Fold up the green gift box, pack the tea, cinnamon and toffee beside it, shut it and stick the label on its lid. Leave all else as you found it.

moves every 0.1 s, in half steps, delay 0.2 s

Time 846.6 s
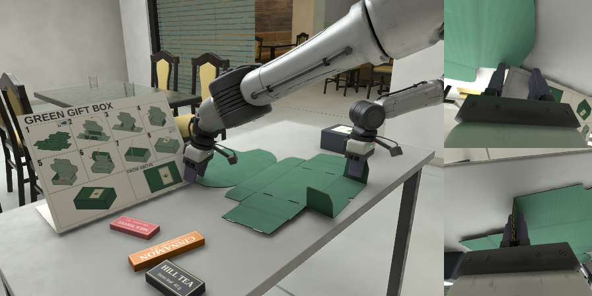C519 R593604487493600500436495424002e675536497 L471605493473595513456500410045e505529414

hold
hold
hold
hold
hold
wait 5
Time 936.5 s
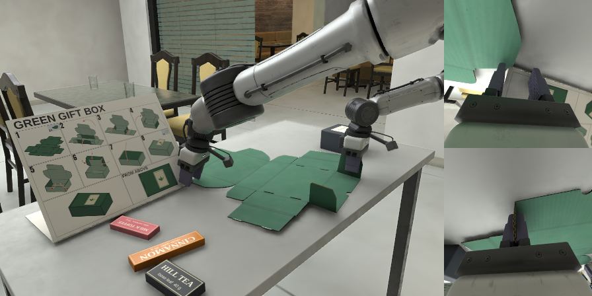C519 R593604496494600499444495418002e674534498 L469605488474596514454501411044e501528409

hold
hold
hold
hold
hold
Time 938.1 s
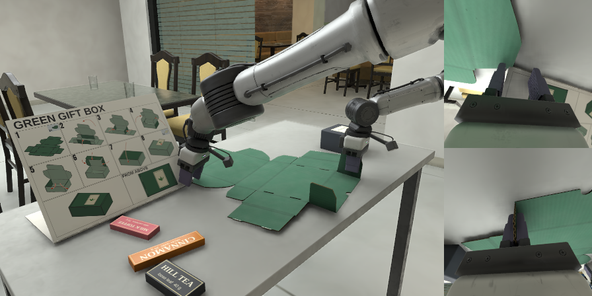C519 R593604496494600499444495418002e675534498 L468605488474596514454500411044e501528409

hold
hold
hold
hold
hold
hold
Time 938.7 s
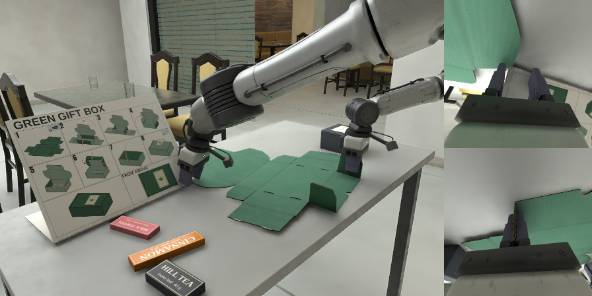C519 R593604496494600499444495418002e674534498 L469605488474596514454500411044e500528409

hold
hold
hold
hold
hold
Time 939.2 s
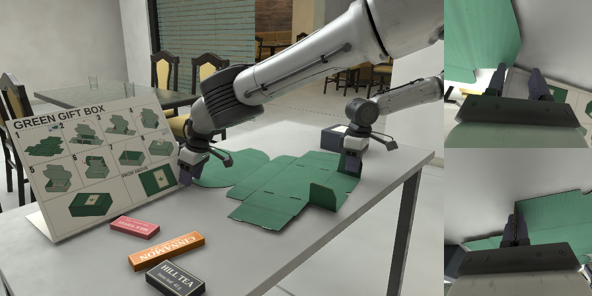C519 R593604496494600499444496418002e674534498 L468605488474596514454501411044e501528409

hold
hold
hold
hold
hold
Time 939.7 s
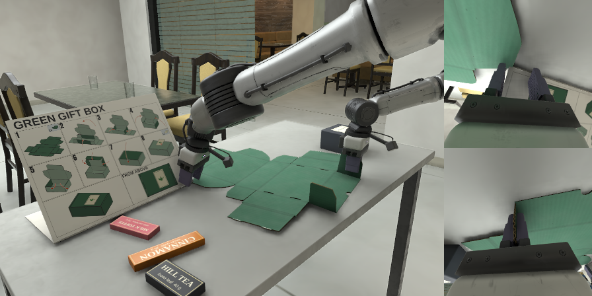C519 R593604496494600499444496418002e674534498 L468605488474596514454500411044e501528409

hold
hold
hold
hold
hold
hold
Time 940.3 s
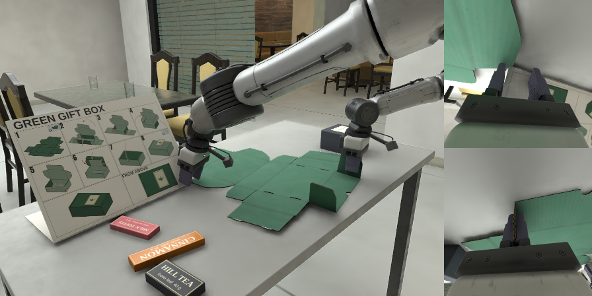C519 R593604496494600499444495418002e674534498 L468605488474596514454501411044e501528409

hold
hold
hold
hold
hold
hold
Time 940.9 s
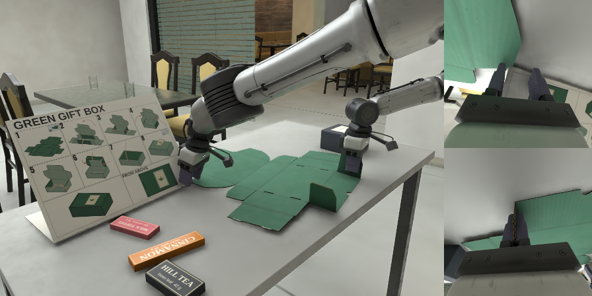C519 R593604496494600499444496418002e674534498 L468605488474595514454500411044e501528409

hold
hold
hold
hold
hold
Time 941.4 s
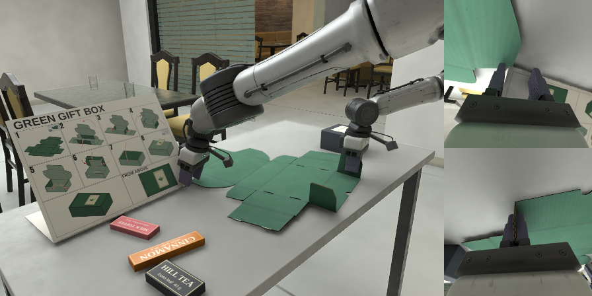C519 R593604496494600499444495418002e674534498 L468605488474595514454500411044e501528409

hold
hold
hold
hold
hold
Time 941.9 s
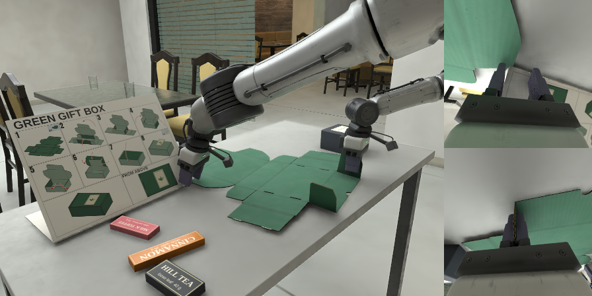C519 R593604496494600499444496417002e674534498 L468605488474595514454501411044e500528409

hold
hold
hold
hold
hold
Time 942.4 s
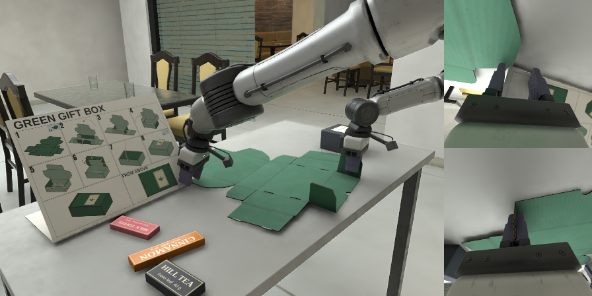C519 R593604496494600499444496418002e674534498 L468605488474595514453501411044e500528409

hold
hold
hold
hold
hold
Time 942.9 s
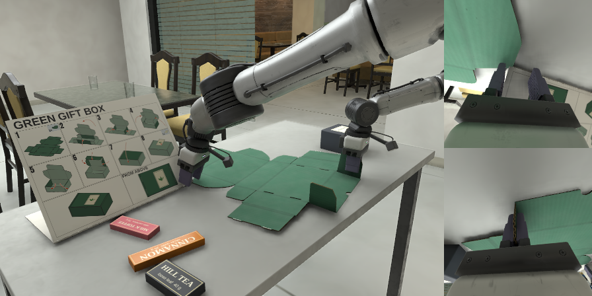C519 R593604496494600499444496417002e674534498 L468605488474595514454501411044e500528409

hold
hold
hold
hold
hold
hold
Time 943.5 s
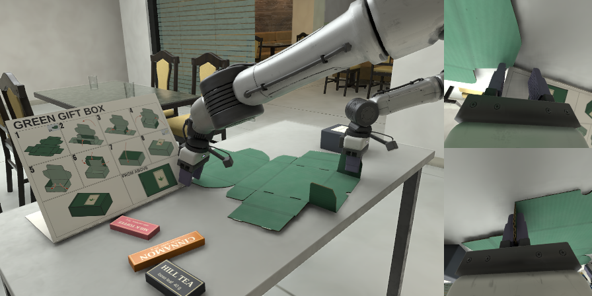C519 R593604496494600499444495418002e674534498 L468605488474595514454500411044e500528409

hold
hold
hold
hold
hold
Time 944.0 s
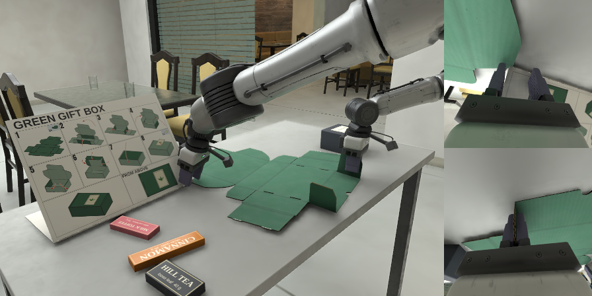C519 R593604496494600499444496418002e674534498 L468605488474595514454500411044e501528409

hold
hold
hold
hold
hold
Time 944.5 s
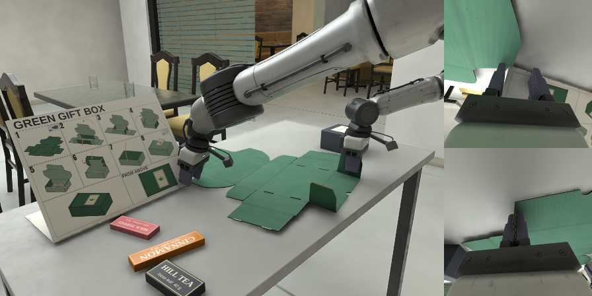C519 R593604496494600499444496417002e674534498 L468605488474595514454501411044e500528409

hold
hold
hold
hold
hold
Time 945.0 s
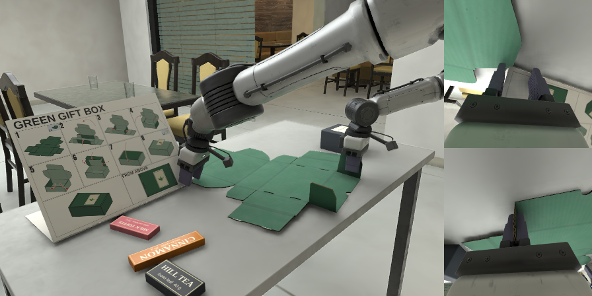C519 R593604496494600499444496418002e674534498 L468605488474595514454501411044e500528409

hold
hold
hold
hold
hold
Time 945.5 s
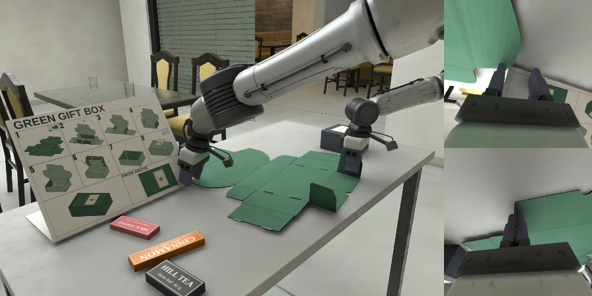C519 R593604496494600499444496418002e674534498 L468605488474595514454501411044e500528409

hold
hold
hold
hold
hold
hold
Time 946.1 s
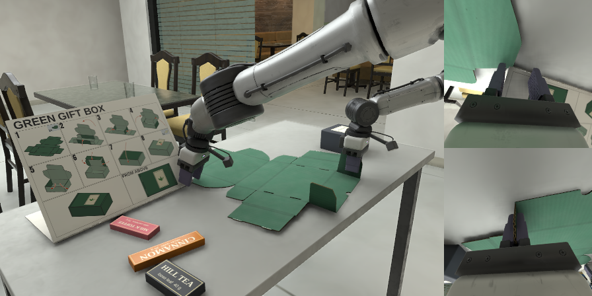C519 R593604496494600499444496418002e674534498 L468605488474595514454500411044e501528409

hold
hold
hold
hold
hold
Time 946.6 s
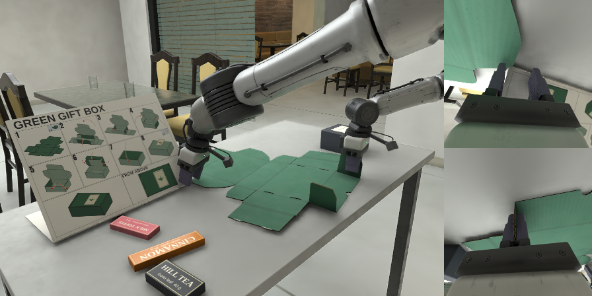C519 R593604496494600499444496417002e674534498 L468605488474595514454501411044e500528409

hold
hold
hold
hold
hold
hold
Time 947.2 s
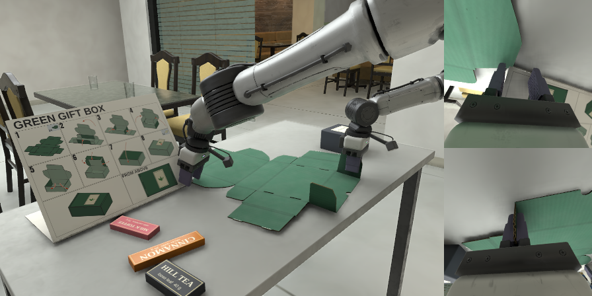C519 R593604496494600499444496417002e674534498 L468605488474595514454501411044e500528409

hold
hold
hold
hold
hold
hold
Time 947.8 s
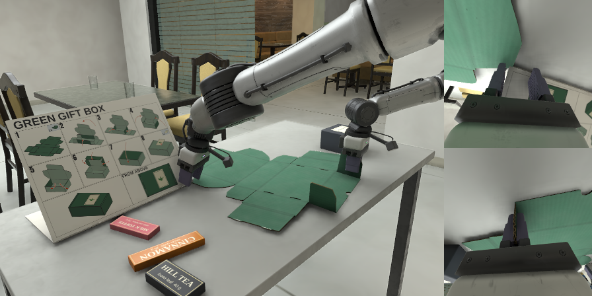C519 R593604496494600499444496418002e674534498 L468605488474595514454501411044e501528409

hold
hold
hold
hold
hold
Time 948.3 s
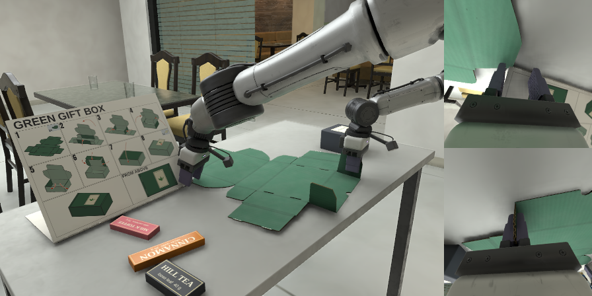C519 R593604496494600499444496418002e674534498 L468605488474595514454500411044e500528409

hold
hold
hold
R535514503
R535514486504510488500
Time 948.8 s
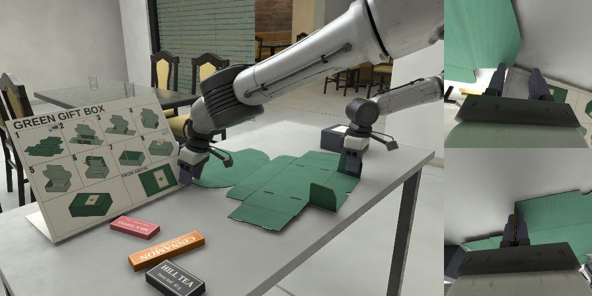C519 R593604496494600498444495418002e675534498 L468605488474595514454500411044e500528409

R535514466502514487500e507504498
R534514453501516488500
R535514449499518487500
R535514446499518487500
R534514450501518486500
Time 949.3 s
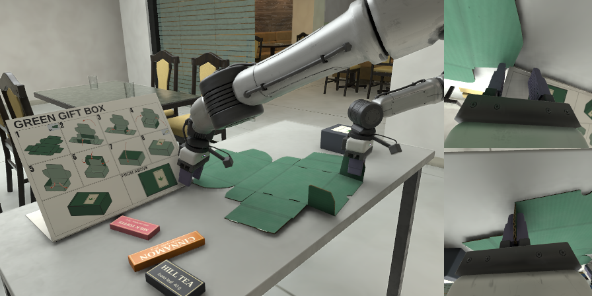C519 R593604490494600500440496420002e674534498 L468605488474595514453500412044e500528409

R534514468
R533514485
hold
hold
R536514499
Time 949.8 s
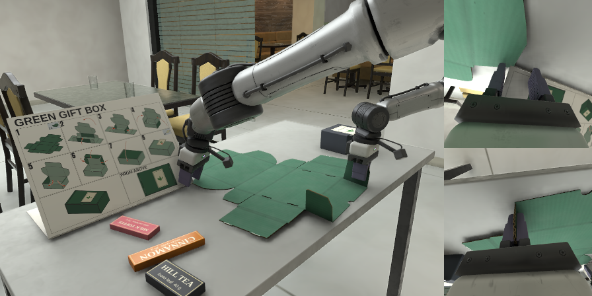C519 R593604481494600500435496424002e674537496 L468605488474595515453501412044e500528409

hold
hold
hold
hold
hold
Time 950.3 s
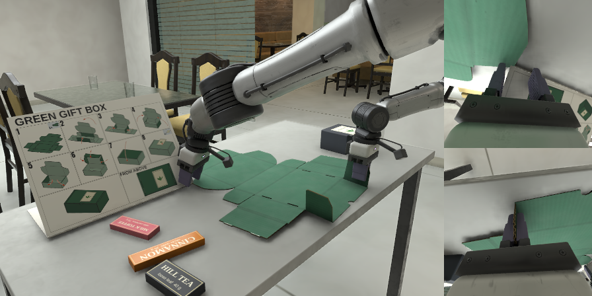C519 R593604481494600499435496424002e674537496 L468605488474595514454500411044e500528409

hold
hold
hold
hold
hold
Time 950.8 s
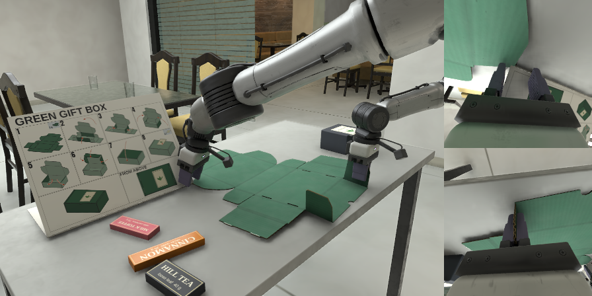C519 R593604481494600499435496424002e674537496 L468605488474595514454500411044e500528409

hold
L472508487
hold
R534514500502508487500
hold
hold
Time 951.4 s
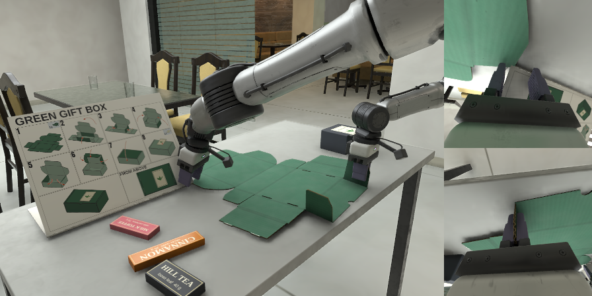C519 R593604481494600499435496424002e674537496 L468605488474595514454500411044e500528409

hold
hold
hold
hold
hold
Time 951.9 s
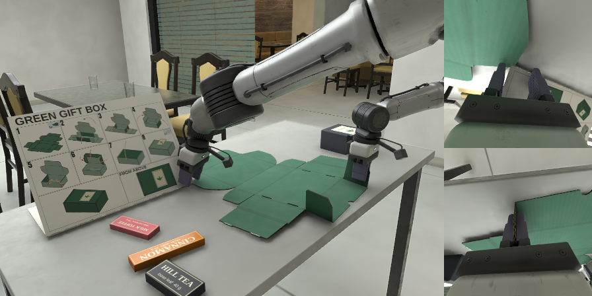C519 R593604481494600499435496424002e674537496 L468605488473595514454500411044e500528409

hold
hold
hold
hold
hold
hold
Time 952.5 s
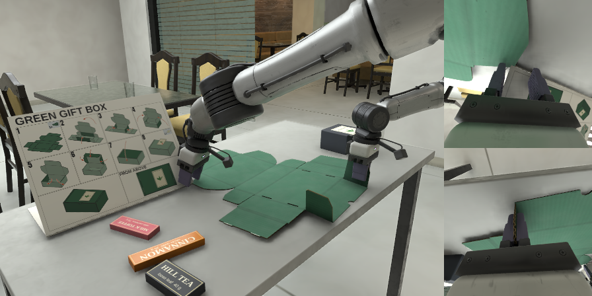C519 R593604481494600499435495424002e674537496 L468605488473595514454500411044e500528409

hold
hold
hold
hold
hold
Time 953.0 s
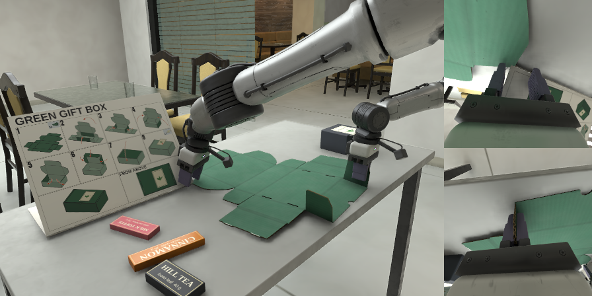C519 R593604481494600499435495424002e674537496 L468605488473595514454500411044e500528409

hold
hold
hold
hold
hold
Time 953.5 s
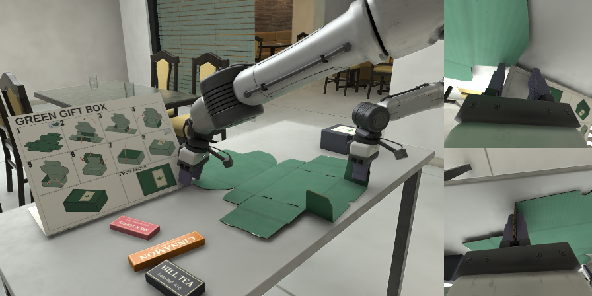C519 R593604481494600499435495424002e674537496 L468605488473595514454500411044e500528409

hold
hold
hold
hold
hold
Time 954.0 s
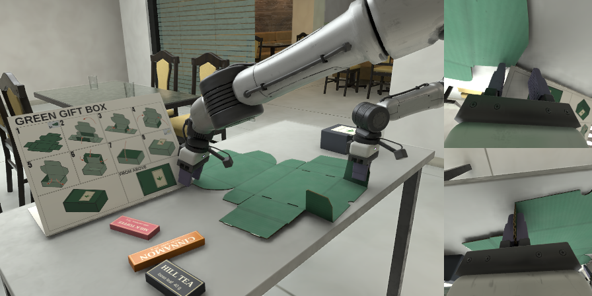C519 R593604481494600499435496424002e674537496 L468605488473595514454500411044e500528409

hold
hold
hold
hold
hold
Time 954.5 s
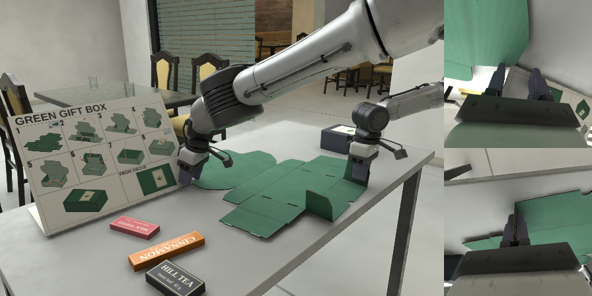C519 R593604481494600499435495424002e674537496 L468605488473595514454500411044e500528409

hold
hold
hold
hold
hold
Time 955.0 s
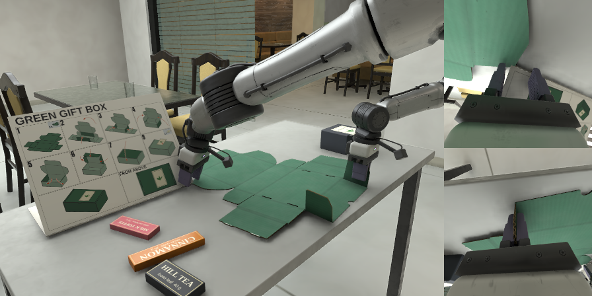C519 R593604481494600499435496424002e674537496 L468605488474595514454500411044e500528409

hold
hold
R534514500
hold
hold
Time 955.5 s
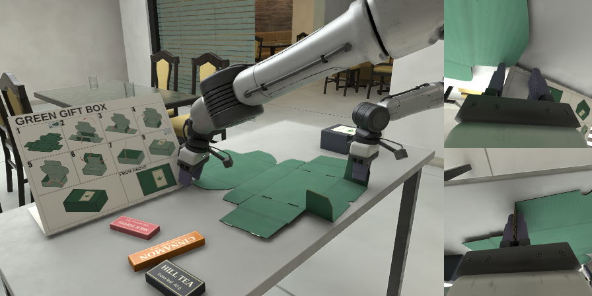C519 R593604481494600499435495424002e674537496 L468605488473595514454500411044e500528409

hold
hold
hold
hold
hold
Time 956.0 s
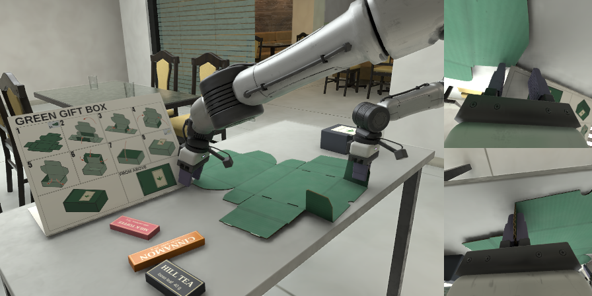C519 R593604481494600499435495424002e675537496 L468605488473595514454500411044e500528409

hold
hold
hold
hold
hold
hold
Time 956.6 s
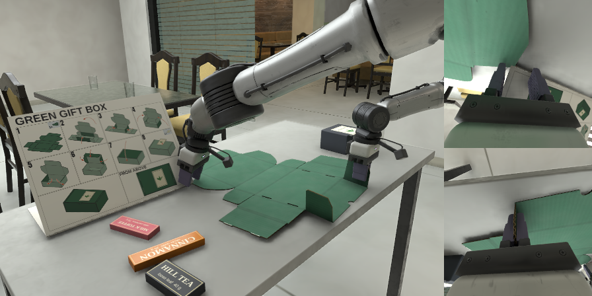C519 R593604481493600499435495424002e675537496 L468605488473595513454500411044e500528409

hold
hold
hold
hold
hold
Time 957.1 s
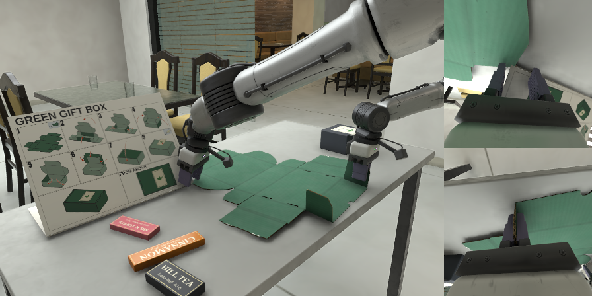C519 R593604481494600500435496424002e674537496 L468605488474595514454500411044e500528409

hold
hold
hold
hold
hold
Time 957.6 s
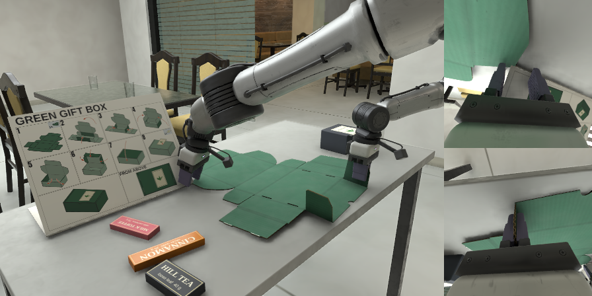C519 R593604481494600499435495424002e674537496 L468605488473595514454500411044e500528409

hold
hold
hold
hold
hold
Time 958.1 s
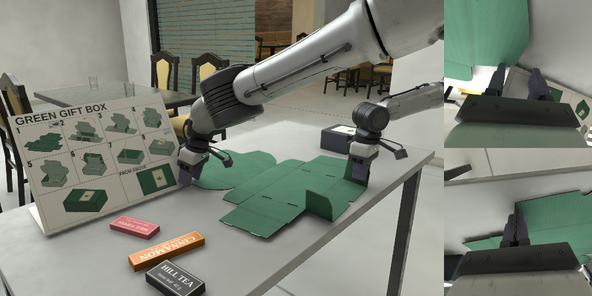C519 R593604481494600499435496424002e674537496 L468605488474595514454500411044e500528409

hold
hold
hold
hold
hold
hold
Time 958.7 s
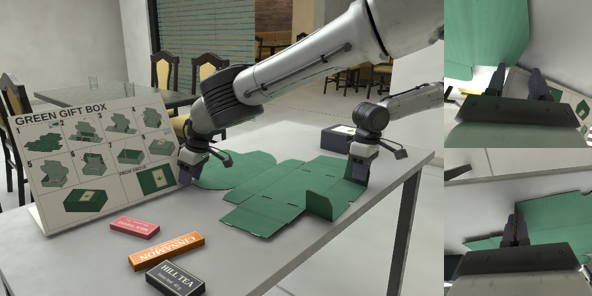C519 R593604481494600500435496424002e674537496 L468605488474595514454500411044e500528409

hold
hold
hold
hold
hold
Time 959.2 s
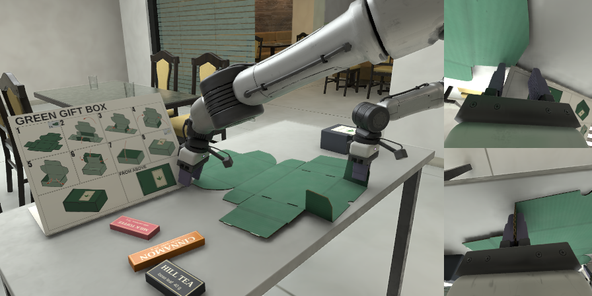C519 R593604481494600500435496424002e674537496 L468605488474595514454500411044e501528409

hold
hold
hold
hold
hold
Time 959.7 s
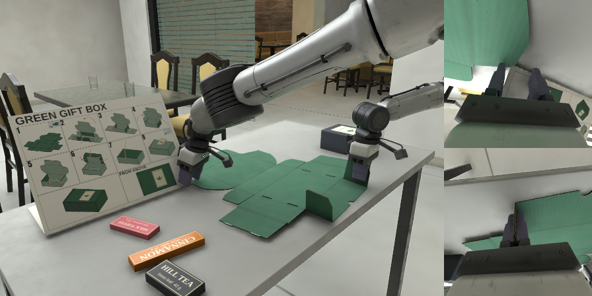C519 R593604481494600500435496424002e674537496 L468605488474595514454500411044e500528409

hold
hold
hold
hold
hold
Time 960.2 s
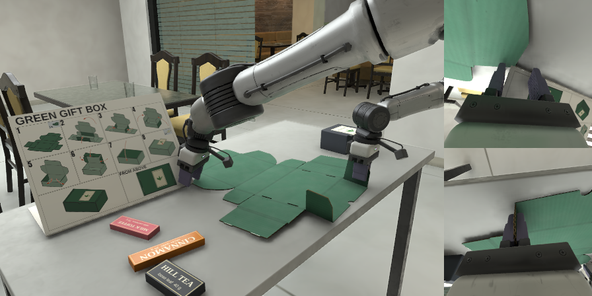C519 R594604481494600499435495424002e675537496 L468605488473595514454500411044e500528409

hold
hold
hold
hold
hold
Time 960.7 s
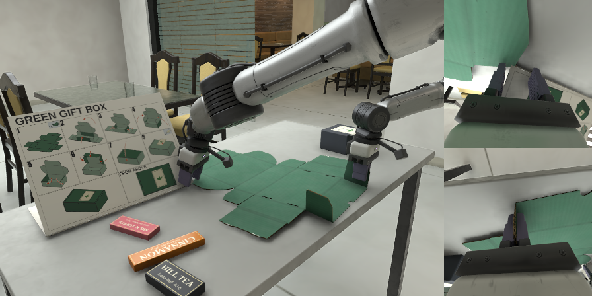C519 R594604481494600499435495424002e675537496 L468605488474595514454500411044e500528409

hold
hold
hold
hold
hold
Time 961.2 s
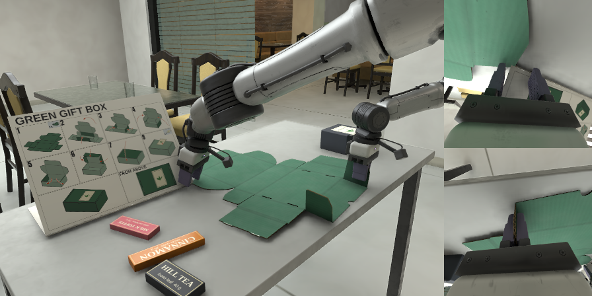C519 R593604481494600500435496424002e674537496 L468605488473595514454500411044e500528409

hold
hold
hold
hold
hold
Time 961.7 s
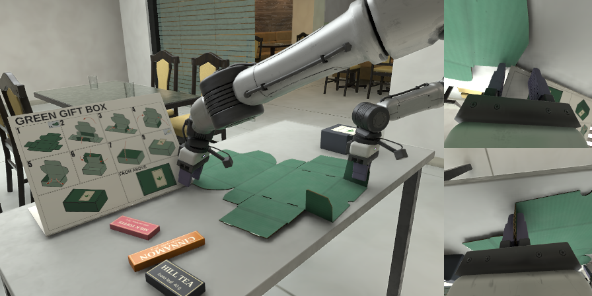C519 R593604481494600500435496424002e674537496 L468605488474595514454500411044e501528409

R536514502
R538514503
hold
R539514504
R539514504
R539514504
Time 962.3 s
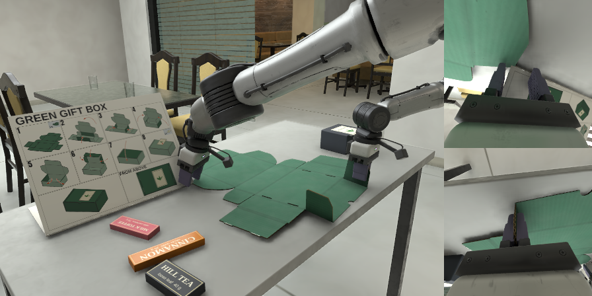C519 R594604481493600499435495424002e675537496 L468605488473595514454500411044e500528409

hold
R540514502501508486500
hold
hold
hold
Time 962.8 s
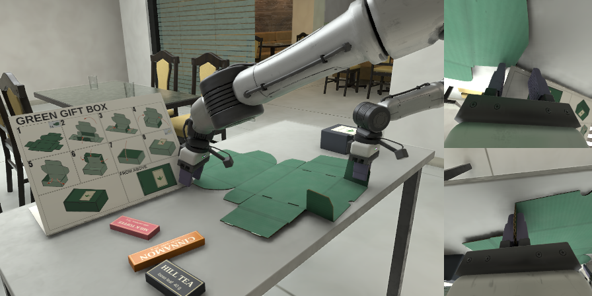C519 R594604481493600499435495424002e675537496 L468605488474595514454500411044e500528409

hold
hold
hold
hold
hold
